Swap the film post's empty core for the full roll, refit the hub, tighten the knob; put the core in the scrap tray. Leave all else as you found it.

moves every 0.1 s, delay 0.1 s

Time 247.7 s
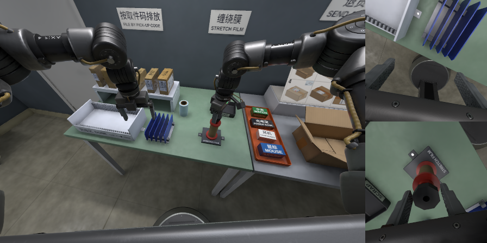C548 R544607353500600500429500429051e593518322 L454596342500600500600500505110e402518313

R500500500500546500478e500500500
R500500500500528500500
R500500500500511500500
hold
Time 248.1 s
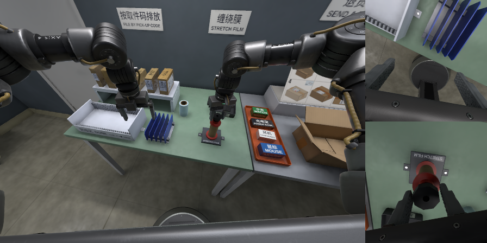C548 R544607353500600500401500487040e593518322 L454596342500600500600500505110e402518313

R500500500500497500500
R500500500500483500500
R500500500500466500500
R500500500500450500500e497491497
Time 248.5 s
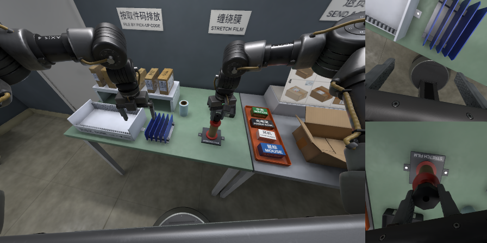C548 R544607353500600500404500473040e593518322 L454596342500600500600500505110e402518313

R500500500500441500500
R500500500500437500500
R500500500500436500500e495488497
R500500500500435500500
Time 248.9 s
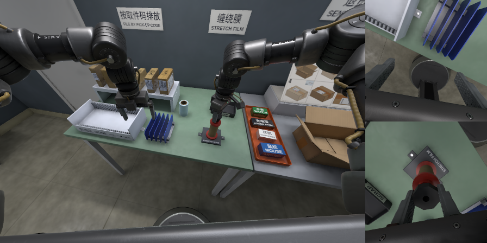C548 R544607353500600500453500412040e591513320 L454595342500600500600500505110e402518313

R500500500500435500500
R500500500500436500500
R500500500500436500500e497496499
R500500500500436500500
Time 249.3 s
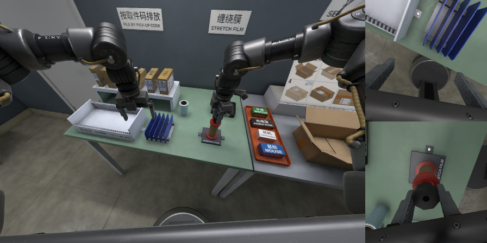C548 R544607352500600500539500408040e589510319 L454595342500600500600500505110e402518313

R500500500500435500500e500501500
R500500500500435500500
R500500500500436500500e500501501
R500500500500436500500e500501501
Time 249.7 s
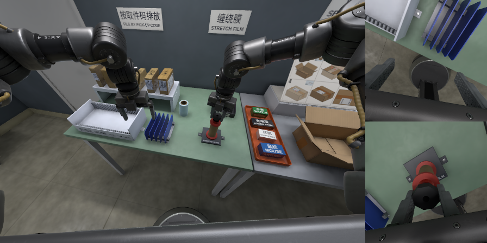C548 R544607352500600500596500473040e589510319 L454595342500600500600500505110e402518313

R500500500500435500500
R500500500500435500500e500501500
R500500500500435500500
R500500500500436500500e501502501
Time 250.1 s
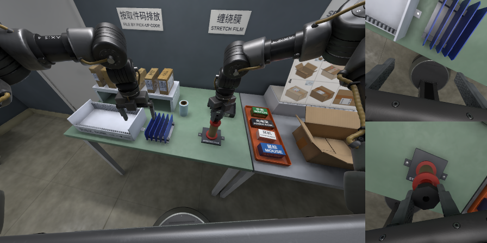C548 R544607352500600500587500549040e589510319 L454595342500600500600500505110e402518313

R500500500500435500500
R500500500500436500500e501503501
R500500500500436500500
R500500500500435500500e501501500
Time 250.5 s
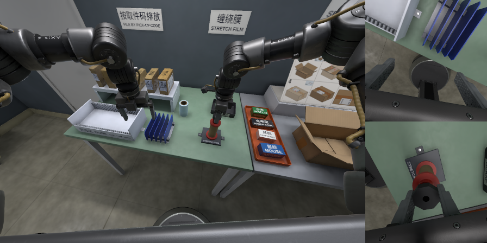C548 R544607352500600500517500599040e589510319 L454596342500600500600500505110e402518313

R500500500500436500500e501501500
R500500500500443500500
R500500500500454500511
R500500500500472500500
